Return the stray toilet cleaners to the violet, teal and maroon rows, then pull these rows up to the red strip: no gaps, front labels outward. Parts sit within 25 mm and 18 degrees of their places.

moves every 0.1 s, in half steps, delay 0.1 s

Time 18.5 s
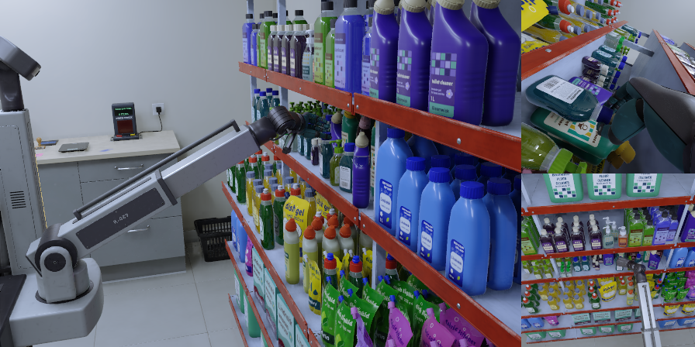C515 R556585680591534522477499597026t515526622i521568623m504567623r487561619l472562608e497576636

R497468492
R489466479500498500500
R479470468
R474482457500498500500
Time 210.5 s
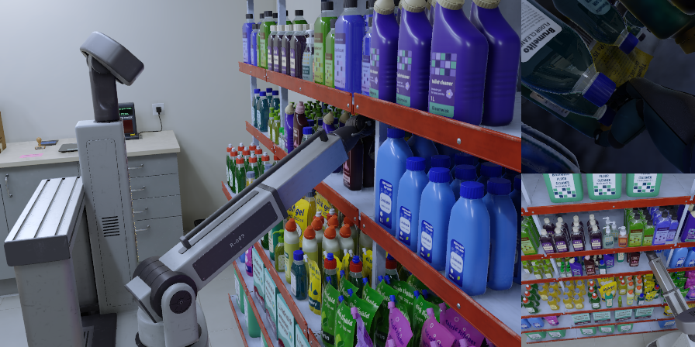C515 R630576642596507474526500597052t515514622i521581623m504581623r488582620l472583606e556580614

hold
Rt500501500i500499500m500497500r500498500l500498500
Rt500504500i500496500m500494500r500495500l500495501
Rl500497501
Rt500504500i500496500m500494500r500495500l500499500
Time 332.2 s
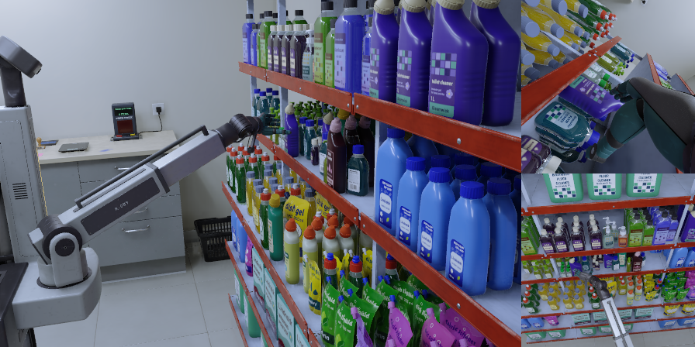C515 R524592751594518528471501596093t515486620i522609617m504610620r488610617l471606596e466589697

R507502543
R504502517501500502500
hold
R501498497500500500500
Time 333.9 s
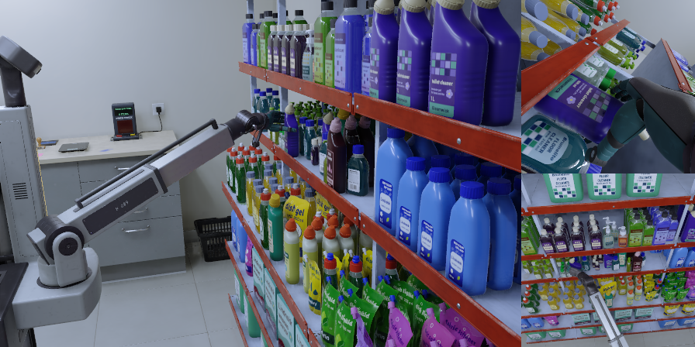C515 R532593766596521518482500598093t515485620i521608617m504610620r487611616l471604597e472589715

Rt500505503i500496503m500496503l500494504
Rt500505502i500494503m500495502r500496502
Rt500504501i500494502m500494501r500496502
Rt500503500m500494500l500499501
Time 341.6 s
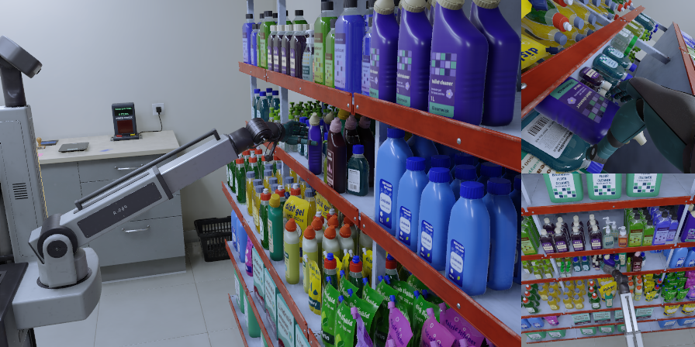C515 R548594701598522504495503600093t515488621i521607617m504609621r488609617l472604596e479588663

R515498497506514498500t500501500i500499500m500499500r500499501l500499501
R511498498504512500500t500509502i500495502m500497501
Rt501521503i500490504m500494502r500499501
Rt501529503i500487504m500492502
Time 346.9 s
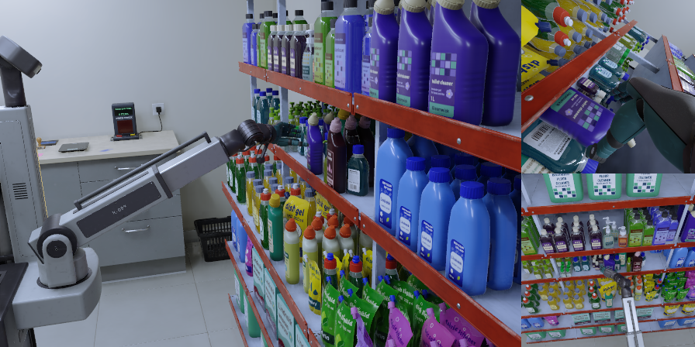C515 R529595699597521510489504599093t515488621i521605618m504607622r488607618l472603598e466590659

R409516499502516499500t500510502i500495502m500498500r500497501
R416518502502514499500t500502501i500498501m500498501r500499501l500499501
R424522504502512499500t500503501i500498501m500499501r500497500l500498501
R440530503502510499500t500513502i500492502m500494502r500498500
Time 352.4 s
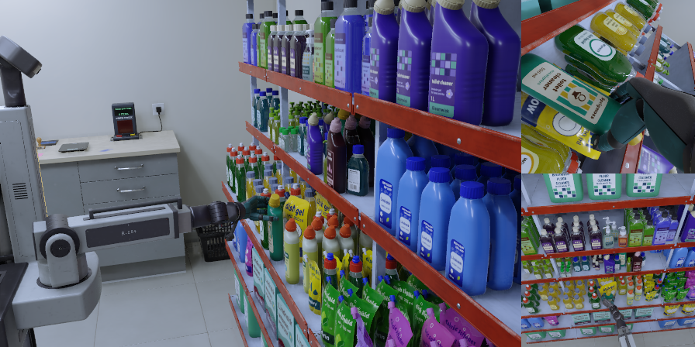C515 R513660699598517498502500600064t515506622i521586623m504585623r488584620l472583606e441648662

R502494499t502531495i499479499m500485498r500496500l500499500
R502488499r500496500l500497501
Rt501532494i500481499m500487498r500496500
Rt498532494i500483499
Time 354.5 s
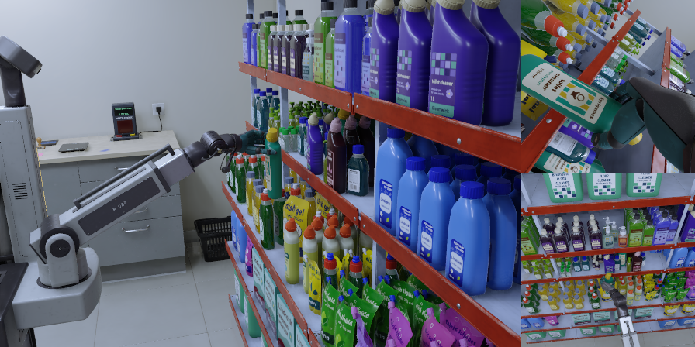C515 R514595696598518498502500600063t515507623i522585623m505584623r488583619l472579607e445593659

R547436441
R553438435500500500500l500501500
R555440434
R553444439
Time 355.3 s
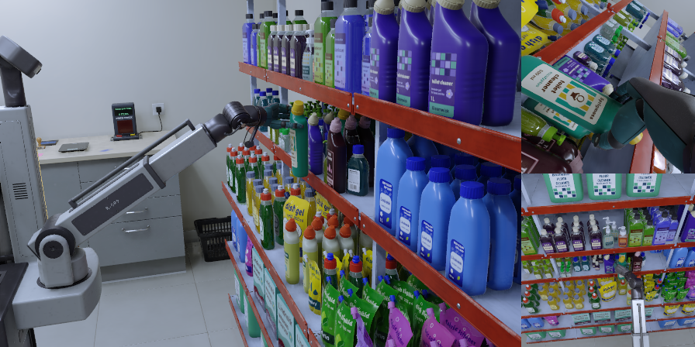C515 R538572673598518499501501600063t514507623i522585623m505584623r488583619l473579607e469572642

R557494499502490499500
R548498500502486499500
R539498498500494500500
R532498501500502500500
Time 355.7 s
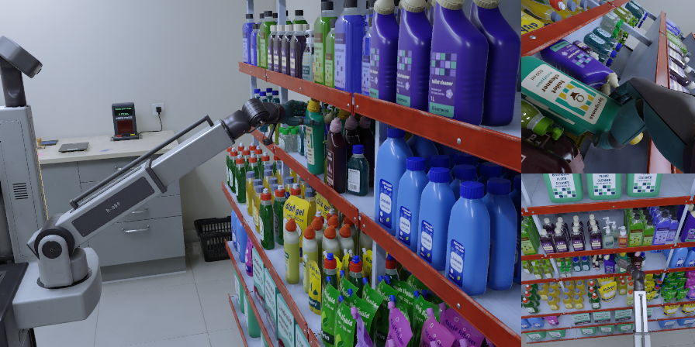C515 R550572674598518505494500600063t514507623i522585623m505584623r488583619l473579607e482571640

R518498502500504500500t498531493
hold
hold
hold
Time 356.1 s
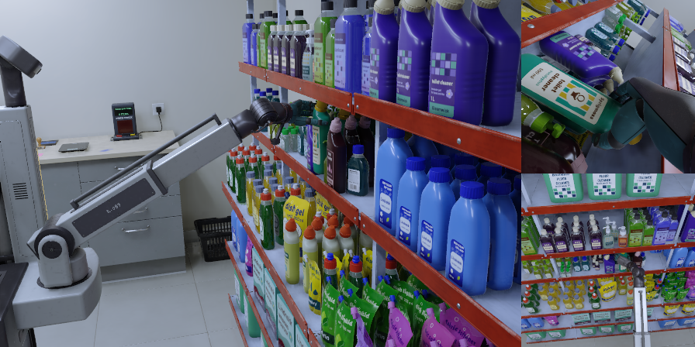C515 R552572674598519504496500600063t515507623i522585623m505584623r488583619l473579607e483571641

hold
hold
R499496498
hold
Rt499531493i498481499
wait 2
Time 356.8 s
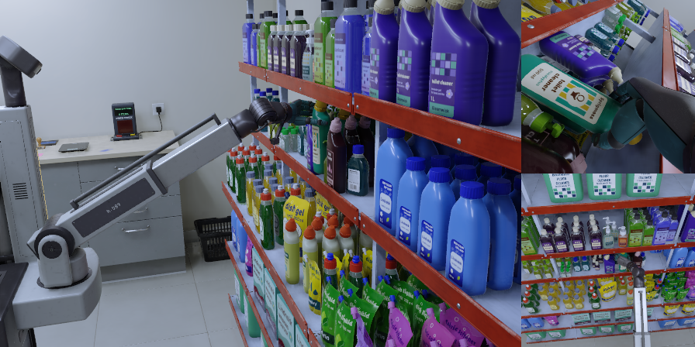C515 R552571674598519504496500600063t515507623i521585623m505584623r488583619l473579607e483571641

R504498500500504500500
R508498502500508500500
R509500503502508499500
R509500503502508499500
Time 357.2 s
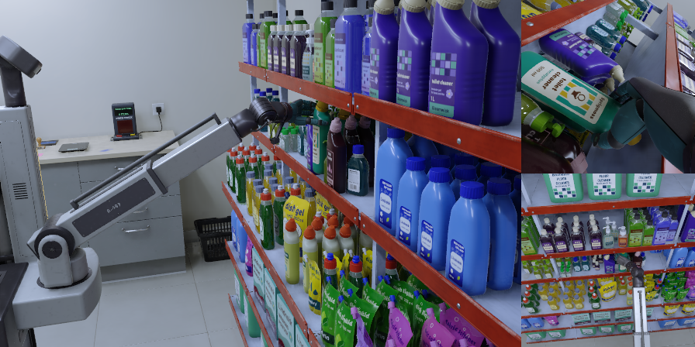C515 R553572674598519499501500600063t515507623i521585623m505584623r488583619l473579607e483571643

R509500503500506500500
R509500503500504500500
R507506500
R502512499
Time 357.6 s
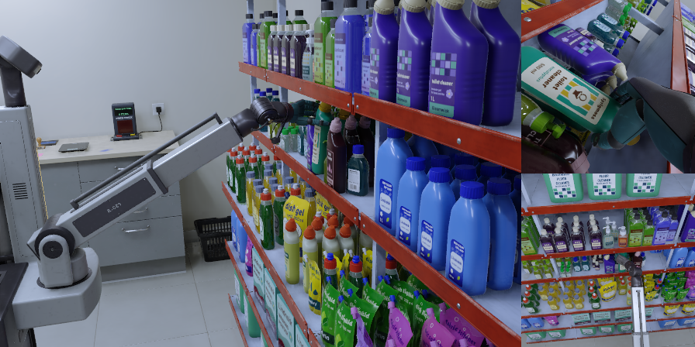C515 R555573675598519496504501600063t515507623i521585623m505584623r488583619l473579607e484571645

R502518499
R502520499
R502522499
R503528498
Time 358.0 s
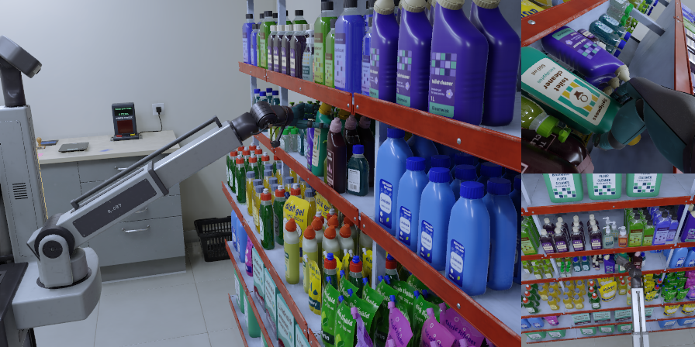C515 R554575676598518496504499600063t511507623i519585623m503585623r487585619l470581606e484574645

R504530495t505531494i501483500m501487498r501495500l502499500
R504530495r501495500l503502500
R505528497r501495500l504503499
R503526498t507523497i501486500m501490498r501496500l503501500
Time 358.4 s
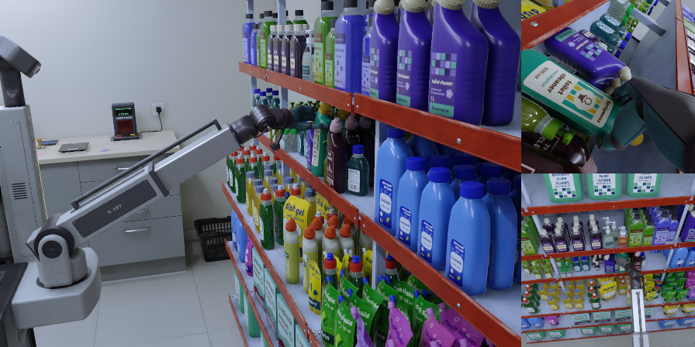C515 R555577675598518496504499600062t504508622i520586623m503585623r487586619l470586605e484577645

Rt505508500i500496500m500497500r500499500l499498500
Rt503500500i500501500m500501500r500499500l497498500
Rt503499500r500501500
Ri500501500m500501500
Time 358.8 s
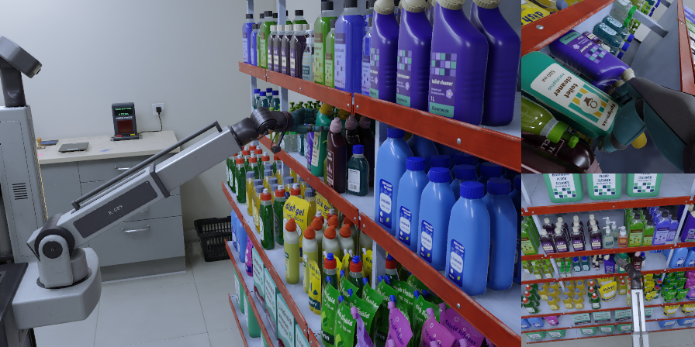C515 R555579675598519496504500600067t506506622i519588623m503586624r487587619l467585605e483578645

Rt502500500m500501500r500501500l500500501
Rt501498500i500502500m500503500r500503500l500501500
Rt504494500i500506499m500506500r500506500l503505499
Rt506492500i501509498m501509500r501508500l503508497
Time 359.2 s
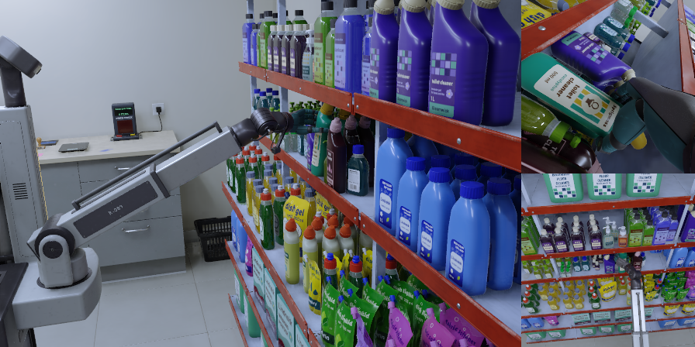C515 R555580675598519496504500600075t508502622i519592622m503591624r487592619l468588605e483578645

Rt506494500r501507500l503509496
R502500499t505497500i501503499m501504499l503506497
Rt503500500i501500500
hold
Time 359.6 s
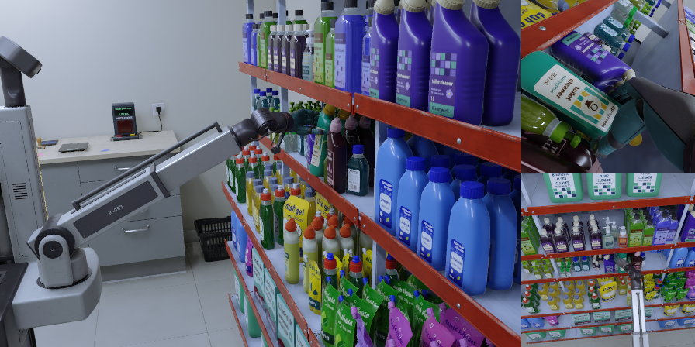C515 R555580675598519496504500600084t514498622i520597621m504596623r488597619l471596601e483578645

Rl501500500
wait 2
R504490500498492501500
R509480499496484505500
R511478498494484506500
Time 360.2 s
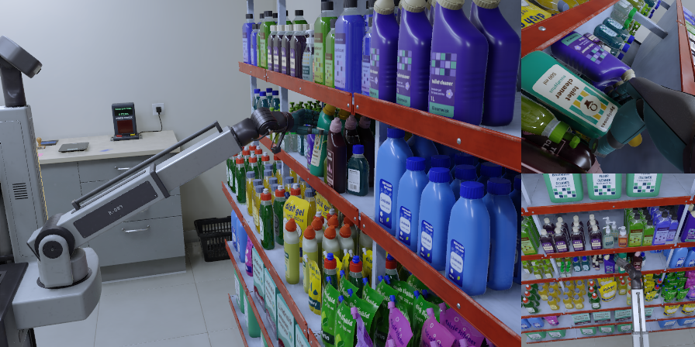C515 R555578675598520502498502600083t515498622i521597621m504597623r488597619l472596601e486575643

R509482499496486505500
R504490500
R502498499500496500500
R502500499500498500500
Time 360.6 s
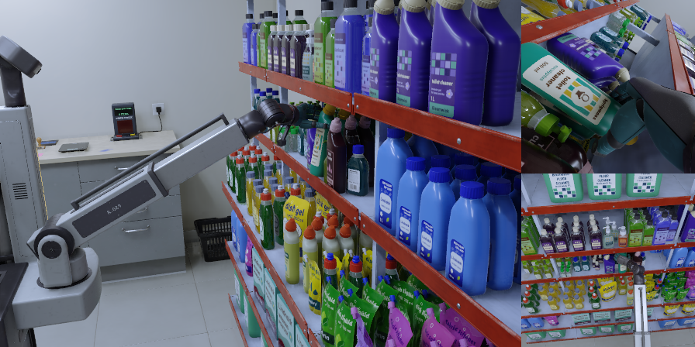C515 R556575676597522508491504600083t515498622i521597621m504597623r488597619l472596601e489571641

hold
Rt500502500i500501500m500498500r500498500l500502499
Rt500505500i500498500m500494500r500495500l500499500
Ri500498501r500495500l500502499
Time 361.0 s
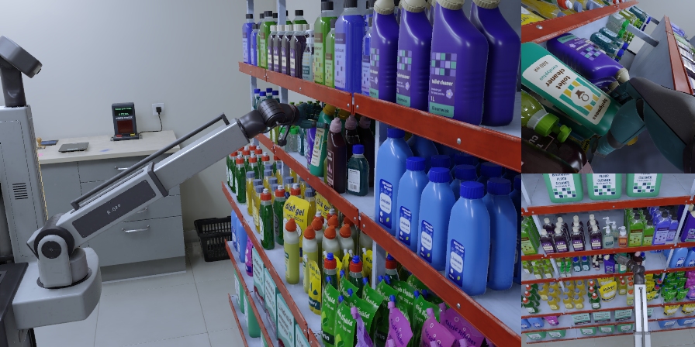C515 R556575676597522508491504600081t515500622i521597621m504594623r488595619l472596601e489571641

Rt500505500m500494500r500495500l500503499
Rt500504500i500505499m500495500r500495500l500504498
Ri500502500m500495500r500495500l500502499
Rt500503500i500498501m500495500r500495500l500499501
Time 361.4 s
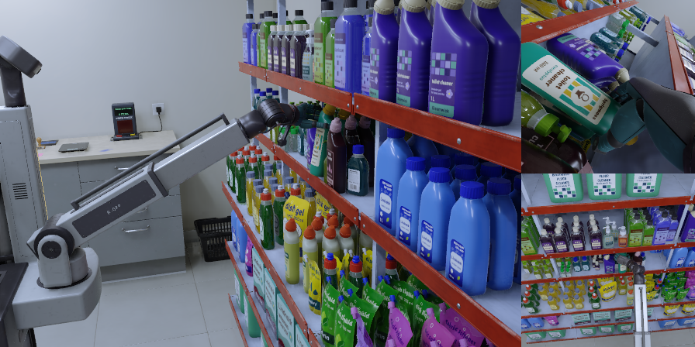C515 R556575676597522508491504600073t515505622i521598621m504588623r488589619l472599600e489571641

Rm499500500r500495500l500497502
Rt500498500i500495501r500495500
Ri500495501m500501500r500499500l500497502
Rl500496502
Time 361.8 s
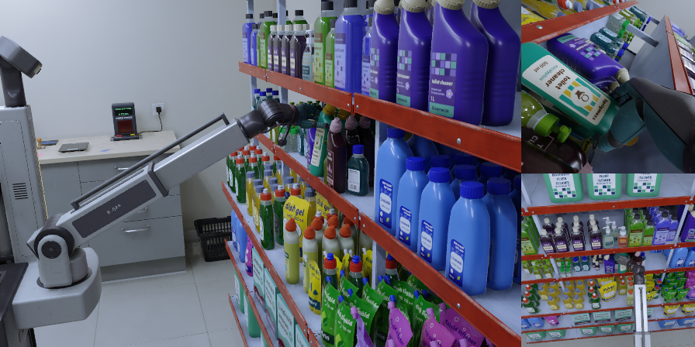C515 R556575676597522508491504600071t515504622i521592622m503588623r488585619l472596601e489571641

Ri500496501r500501500
Ri500494500l501496502
Ri500493500l501496502
Rt500501500i500499500l500496502
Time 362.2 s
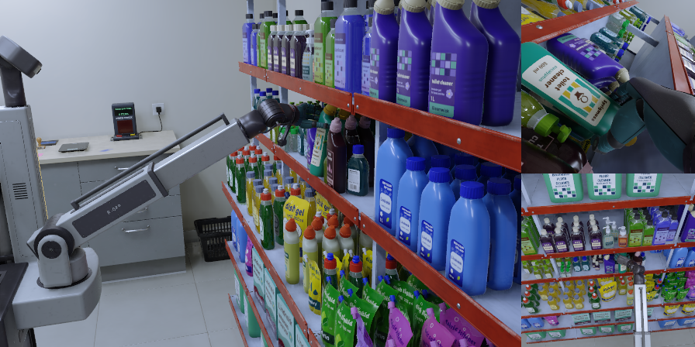C515 R556575676597522508491504600069t515503622i521586623m504588623r488586619l472591603e489571641

Rt501514500i500495501m500496500r500498500l500494502
Rt501527497i500488501m500492499r500496500l500494502
Rt502534494i500482500m500490499r500495500
Ri499481500m500490499r500494500
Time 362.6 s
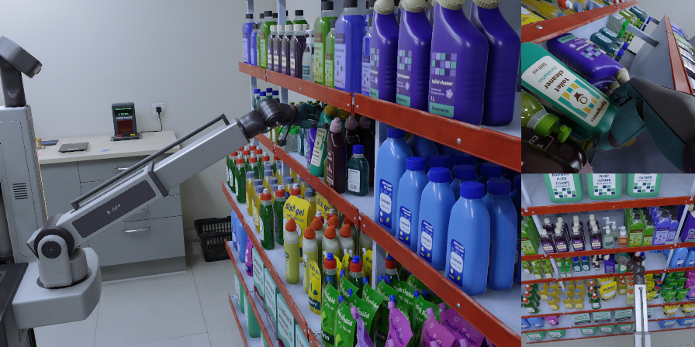C515 R556575676597522508491504600063t515508622i521586623m504587623r487586619l472584606e489571641

R502496499t502533494i499479499m500488499l500498501
R500492500
R493490497502500496500t502533493
R484490494503500491500t500534492m500490498r500495500
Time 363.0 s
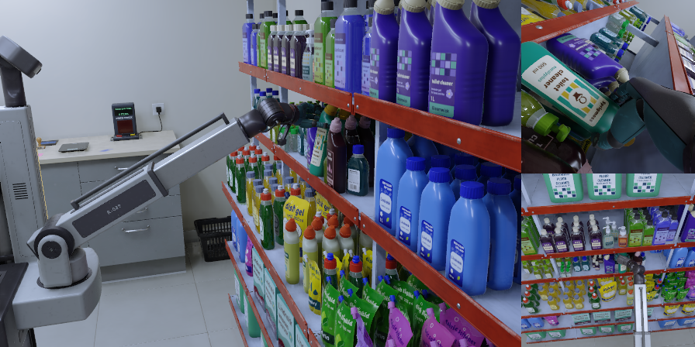C515 R556574676597522508491503600063t517507623i521585623m504585623r488584619l472582606e489571641

R476492492505500485500
R473492491505502485500
R476494492505502485500t497533492
R478494493504500488500
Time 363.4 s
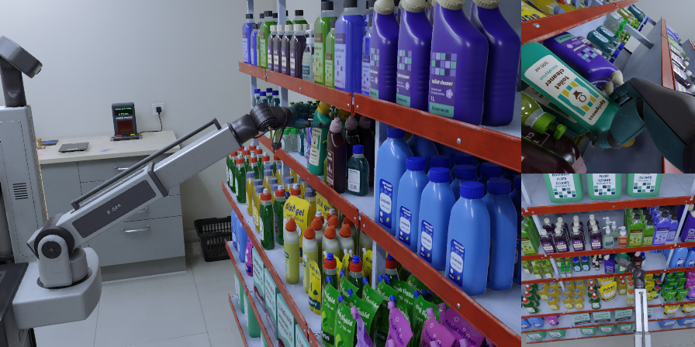C515 R550573674599510508492501600062t518508623i521586623m504585623r487584620l472582606e482576639

R484496494503500491500
R490498495t495533492r501495500
R496498498501500497500
hold
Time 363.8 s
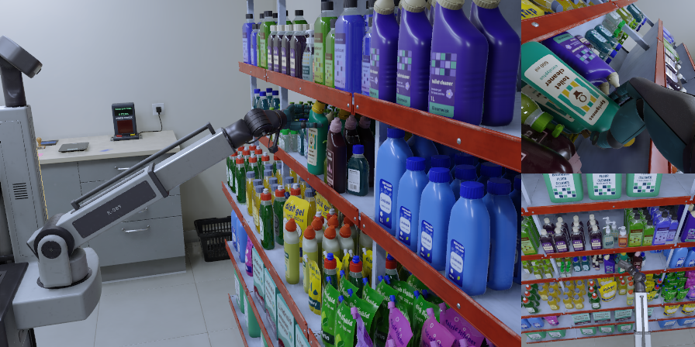C515 R548572673600505508492500600063t517508623i521586623m504586623r488584620l472582606e479578638

hold
R480498517500502500500
R458498539500504500500
R445498559500506500500
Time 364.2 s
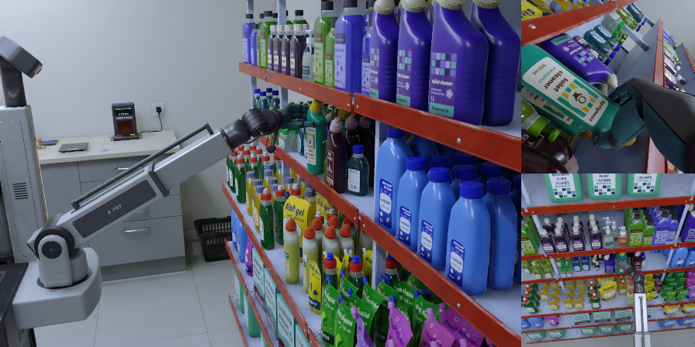C515 R543572678600505507493500600063t516508623i521586623m504586623r488585620l472582606e474578643

R446496571500508500500t496532492m501489499r501495500
R454496580500508500500
R466498587500506500500
R479498592500506500500
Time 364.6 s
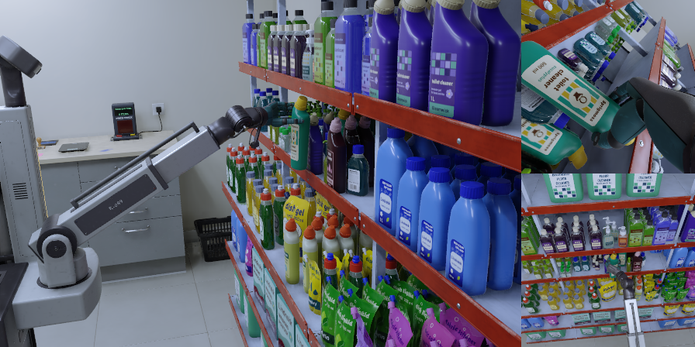C515 R533572695600505501499500600063t516509623i521586623m505586623r488585620l472582606e463578660

R491498596500508500500
R501498597500508500500
R510498596500506500500
R518498591499506498500
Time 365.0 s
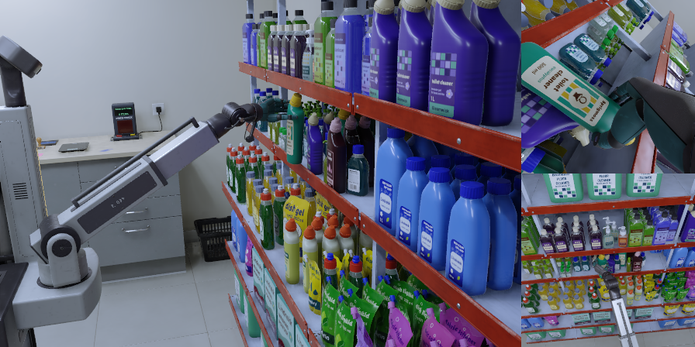C515 R533572717600506494506500600063t515509623i521586623m505586623r488585620l472582606e462578681

R524498585497504499500
R523498573497502499500
R522498560497502499500
R519500545497502499500
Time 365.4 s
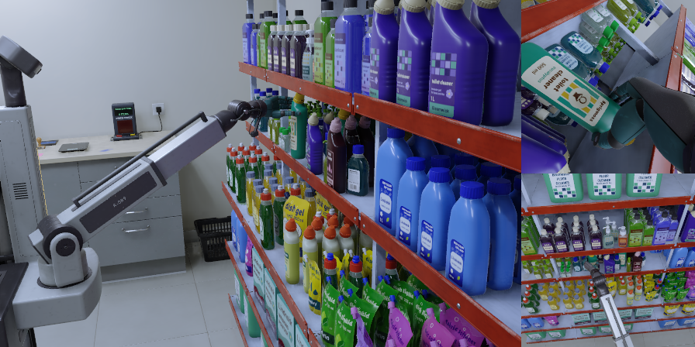C515 R538573736599505491509503600063t515509623i521586623m505586623r488585620l472582606e467577698

R518504531497500499500
R510516515
R503528501
R500530496
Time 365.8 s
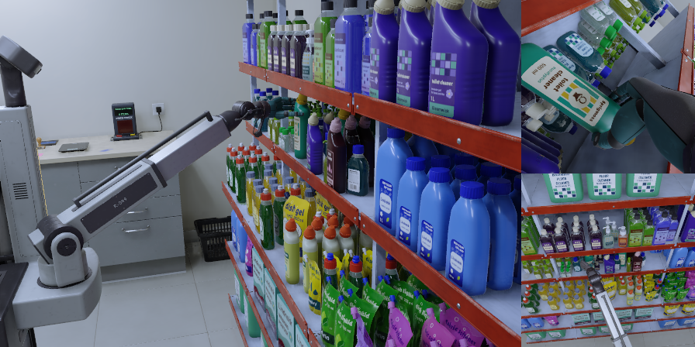C515 R540577739599505491509504600063t515509623i521586623m505586623r488585620l472582606e469580703

R500524496
R501514497
R503510498t498524496i500484500m500491499r500496500
Rt500508500i501495501m501497500r500499500
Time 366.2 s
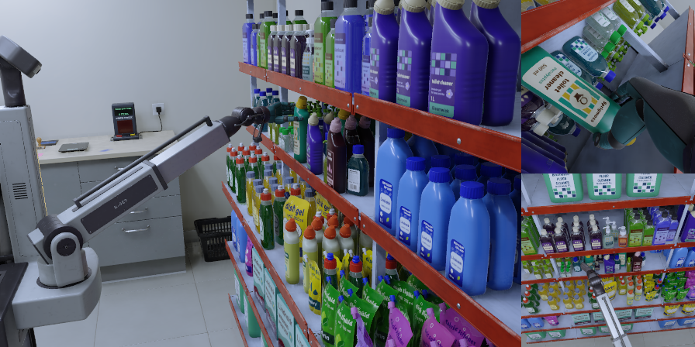C515 R540579739600504491509503600063t513508623i520586623m504586623r487586620l472582606e469583703

Rt502500500i501500500m501500500r501500500
Rt502500500i501501500m501501500r501501500l500501500
Rt502500500m500501500l500502500
Ri500501500m500502500r500501500
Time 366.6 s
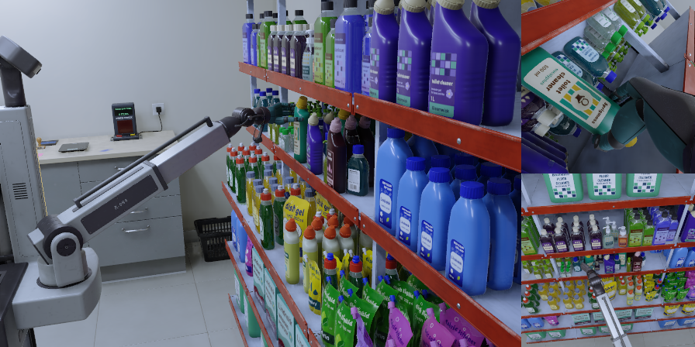C515 R540580739600504491509503600067t513506623i521588623m505588623r488587620l472583606e469584703

Rt502498500i500503500m500503500r500503500l500503499
Rt502494499i500507499m500507500r500507500l500507498
Rt502491499i500509498m500509500r500509500l501508497
Rt501492499i500506499m500506500l500508497
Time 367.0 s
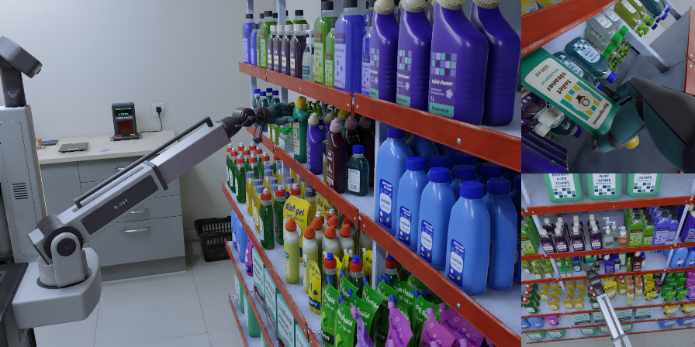C515 R540580739599504491509504600079t515500622i521594622m505594623r488593620l472589604e469584703

Rt500496499i500502500m500502500l500506498
Rt500501500r499501500
Rt499503500
hold
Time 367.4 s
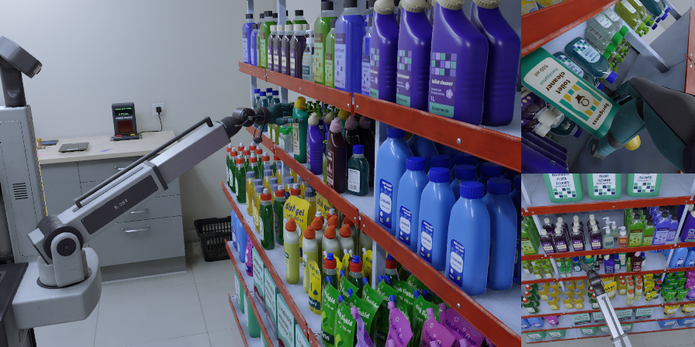C515 R540580739599505491509504600084t515497622i521596621m505596623r487596620l472595602e469584703

hold
hold
R478500488
R455500479
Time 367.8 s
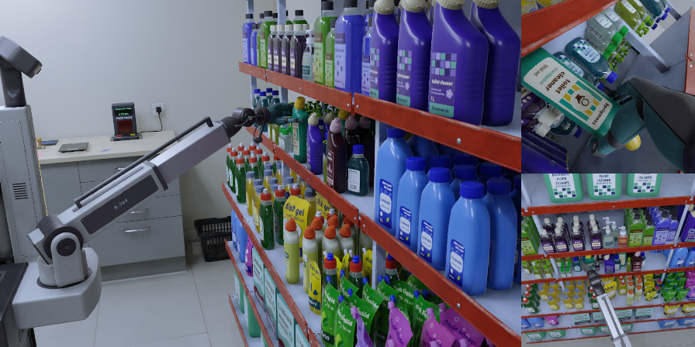C515 R538580738599505491509504600082t515499622i521596621m505596623r487596620l472595602e467584702

R448502474
R452504474t500502500i500498500m499499500l500499500
R462506475t500504501r500499500
R474506474t500511501i500495501m500497500r500496500l500497501
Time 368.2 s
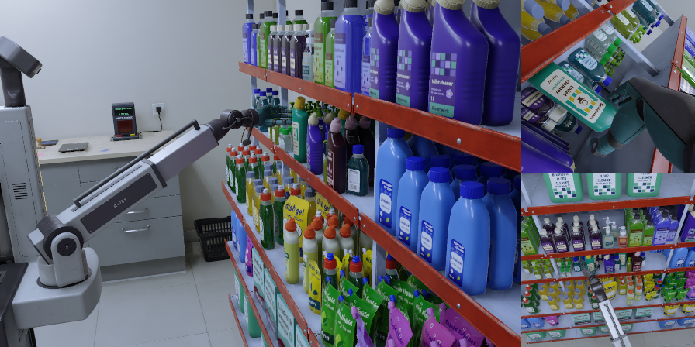C515 R527581733600504491509503600080t515500622i521594621m504596623r487596620l472594602e457585696

R484506475t500502500i500501500r500499500l500501500
R488506474501500502500t500502500i500498501m500495500r500497499
R491506472502500503500i500496501m499500500r500497500l500501500
R495506467502498503500t500506500i500488501m500499500r500493500l500497501
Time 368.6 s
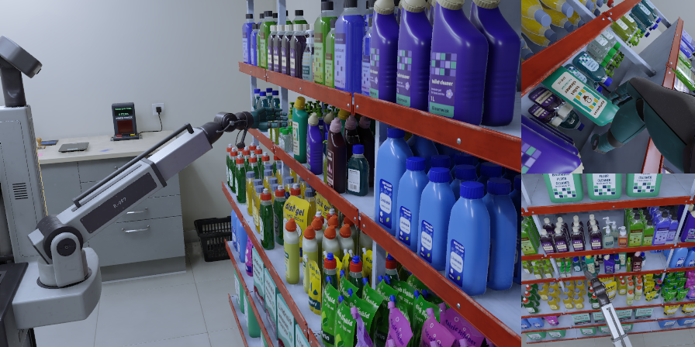C515 R524583727599506491508503600072t515505622i521592622m504592623r487592619l472595602e453587691

R497508466503498505500t500499500i500501500m500499500r500499500l500499500
R497508466503498505500t500501500i500501500m500495500r500497500l500498501
R499508465504498507500t500501500i500499500m500495500r500496500l500496502
R502510466504498507500t500504500i500493501m500494500l500501500
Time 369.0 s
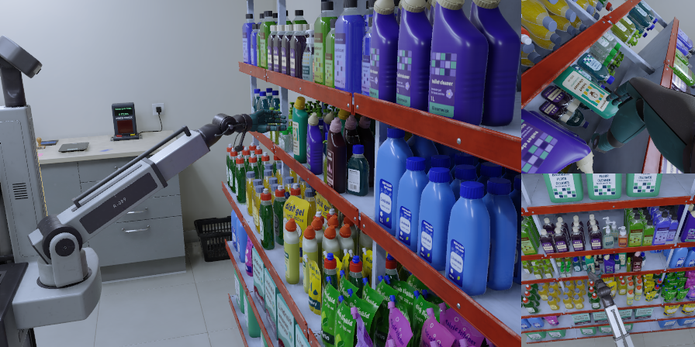C515 R523585719599510494506500600065t515507622i521587623m504588623r487587620l472591604e453587684

R503510467504498507500t500507500i500494500m500495500r500496500l500499500
R503510467504498507500t500504500i500496500m500495500r500496500l500498501
R503510467507496507500t500506500i500496500m500495500r500496500l500494502
R503510467507496507500t500507500i500497500m500495500r500495500l500494502
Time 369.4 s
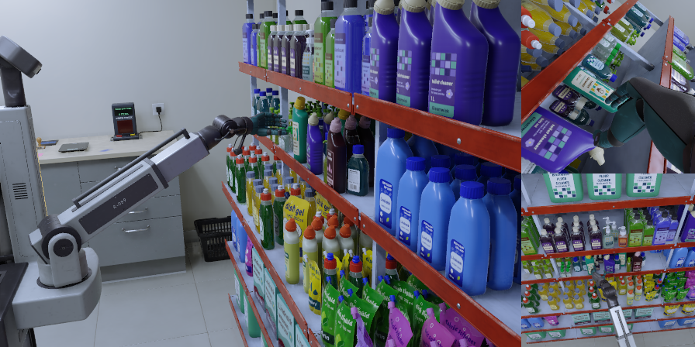C515 R523587713599515496504497600054t515513622i521582623m504583623r487583620l472589604e453588676

R504510469505498508500t500508500i500497500m500495500r500495500l501492502
R506510470505498508500t500507500i500497500m500495500r500495500l501492502
R506512470507496510500t500505500i500494500m500494500r500495500l500493502
R506512470507496510500t500505500i500496500m500495500r500495500l500493501
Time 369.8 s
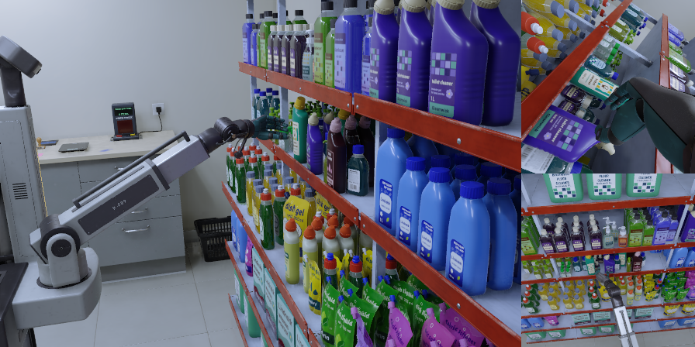C515 R523590707598521500502492600041t515521622i521577623m504576623r487577620l472580607e455589669

R506512470508496509500t500504500i500494500m500495500r500494500l500492501
R508512471508496509500i500493500m500494500r500494500l500495501
R509514470507496510500t500504500i500492500m500494500r500494500l500495500
R510514472507496510500t500505500i500493500m500494500r500494500l500494500
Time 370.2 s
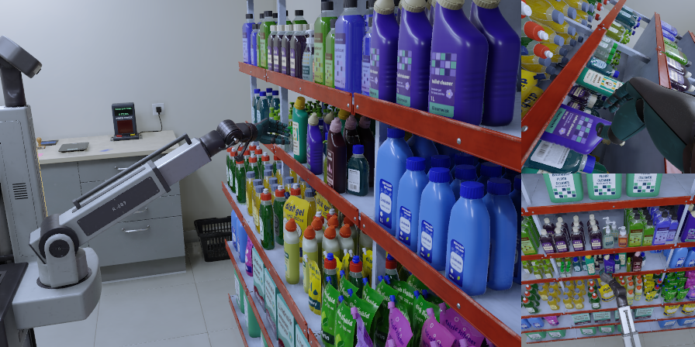C515 R525593701596528504499487599029t515525623i521569623m504569623r487570620l472572608e457590662

R510514472507496510500t500505500i500494500m500494500r500494500l500496500
R512512471505496508500t500505500i500495500m500494500r500494500l500495500
R512512471507496507500t500506499i500495499r500495500l500495500
R512514471508498509500t500506498i500496499m500498499r500495500l500493500
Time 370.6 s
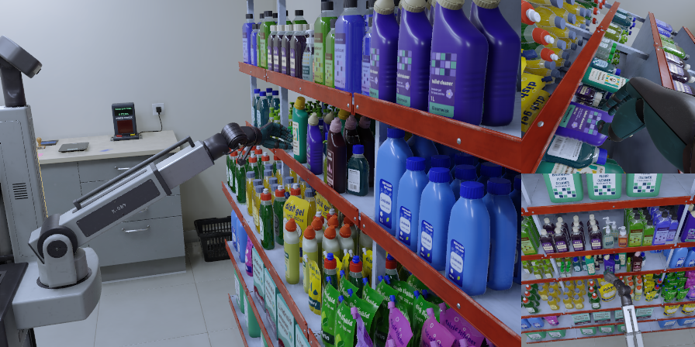C515 R527597694593535509497481598014t515532622i521561622m504562623r487562620l472565608e461592656

R512514471507498510500t501515494i500491498m500496498r500496500
R513512472505496508500t500502500i500499500m500497500l500499500
R513512475504496507500t499500502m500497501r500495500l500497500
R513512475504498507500t499497503i500501500m500497501r500494500l500495500
